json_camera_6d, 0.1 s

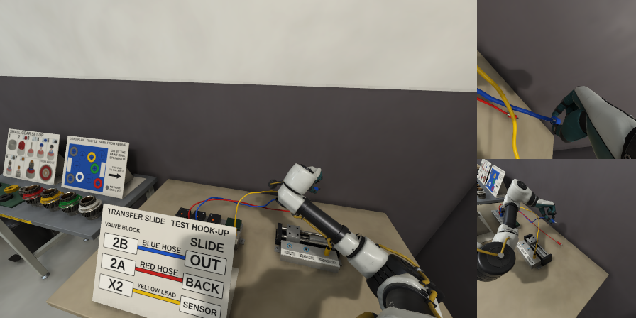R 292 117 708, 52 67 53, 21 -70 68, 2, tips 5 34 124, 16 57 125, 7 45 62, -10 43 56, -22 42 51. Base. Head -31 28. Camera 654, 1 -87 -49
{"arm": {"position": [0.292, 0.117, 0.708], "rotation": [-0.832, 0.243, 0.499, 0.205, -0.702, 0.682], "gripper": 0.002, "thumb": [0.005, 0.034, 0.124], "index": [0.016, 0.057, 0.125], "middle": [0.007, 0.045, 0.062], "ring": [-0.010, 0.043, 0.056], "little": [-0.022, 0.042, 0.051]}, "base": [0.000, 0.000, 0.000], "head": [-0.550, 0.491]}

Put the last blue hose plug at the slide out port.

{"arm": {"position": [0.284, 0.101, 0.695], "rotation": [-0.836, 0.067, 0.545, 0.327, -0.736, 0.593], "gripper": 0.000, "thumb": [0.013, 0.051, 0.119], "index": [0.019, 0.041, 0.120], "middle": [0.007, 0.045, 0.062], "ring": [-0.010, 0.043, 0.056], "little": [-0.021, 0.041, 0.051]}, "base": [0.000, 0.000, -0.001], "head": [-0.550, 0.491]}
